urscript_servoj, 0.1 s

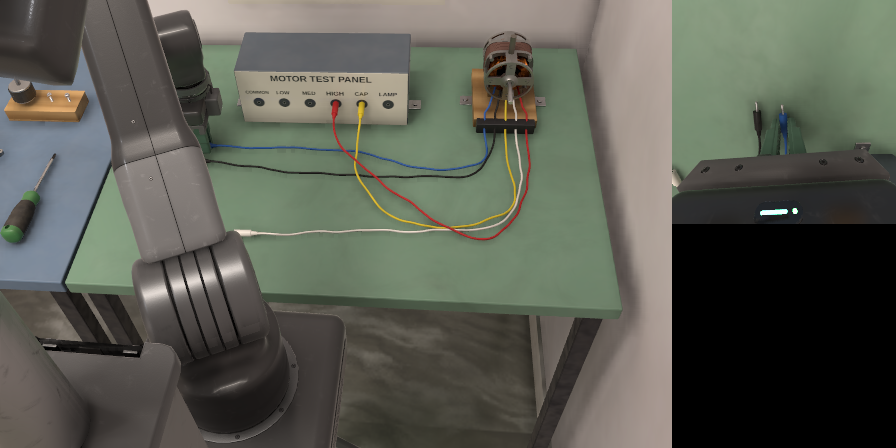R joints -26 57 86 0 37 -70, 549 170 814, 0 0 -100, 99 10 0, 10. Torso joints 497. Camera -326 -226 1699, 62 12 -77, 12 -99 -6
servoj([-0.4607, 0.9930, 1.4977, 0.0006, 0.6440, -1.2142])
rq_move(232)
set_torso([0.497])

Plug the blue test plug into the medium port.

rq_move(255)
